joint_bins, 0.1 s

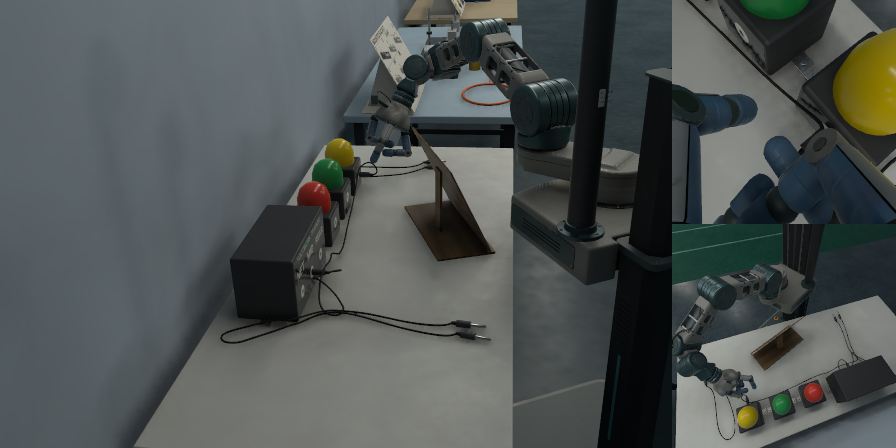R joints -30 27 60 65 -60 48 77, 623 325 101, -17 57 -80, 87 -29 -40, 15, tips 0 -41 157, -24 0 99, 0 -7 143, -21 0 125. Torso joints 589. Base. Camera -1146 994 833, 86 -27 -44, -32 -94 -6

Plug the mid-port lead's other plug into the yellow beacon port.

143 110 141 104 120 133 143 24 128 128 128 128 128 128 128 128 128 128 128 128 128 128 128 128
